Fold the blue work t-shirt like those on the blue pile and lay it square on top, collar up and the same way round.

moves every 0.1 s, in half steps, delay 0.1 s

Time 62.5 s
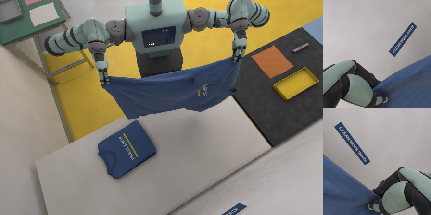C569 R444650336496587451524453415000t510531605i518539604m503539605e375657389 L577650361504588453491547588000t513471605i518459605m504460606e624665437

hold
hold
hold
hold
hold
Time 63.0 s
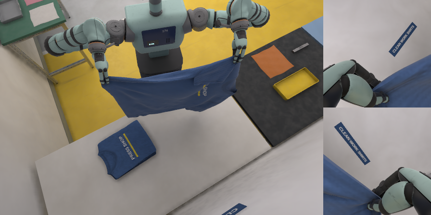C569 R444650336496587451524453415000t510531605i518539604m503539605e375657389 L577650361504588453491547588000t513471605i518459605m504460606e624665437

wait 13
B500499504
B500498517
B500496534
B500493549
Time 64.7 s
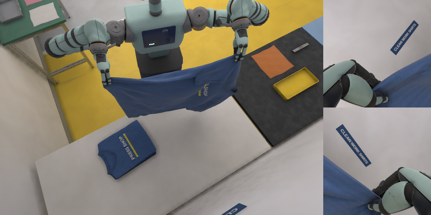C569 R448650334498587451527453416000t510531605i518539604m503539605e376657387 L580650364506588453488547587000t513471605i518459605m504460606e624665440

B500491559
B501491563
B501492561
B500493554
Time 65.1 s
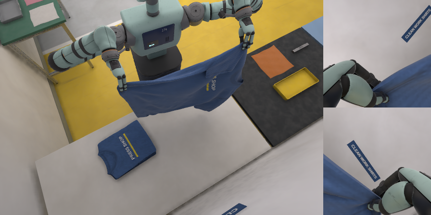C569 R465650327507587451541453422000t510531605i518539604m503539605e385657367 L590650380514588455473547584000t513471605i518459605m504460606e620665461

B500495540
B500497523
hold
hold
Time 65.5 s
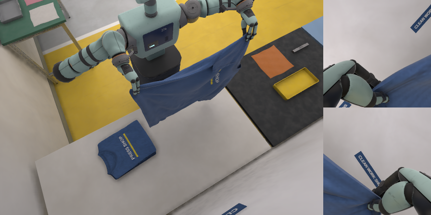C569 R476650324511587452549453427000t510531605i518539604m503539605e394657354 L594650390519588457464547581000t513471605i518459605m504460606e615665477

hold
hold
hold
hold
